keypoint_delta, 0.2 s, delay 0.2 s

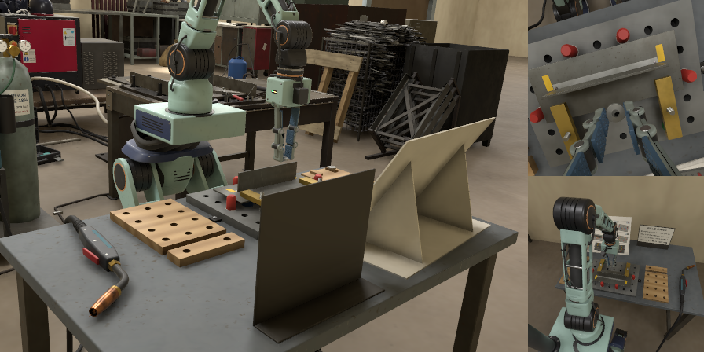R 73 349 1294, 0 100 0, 74 -1 67, 25. Base. Camera 488, 2 31 95, 100 -7 0

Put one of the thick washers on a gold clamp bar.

R461508415517499515481500483 B500500500
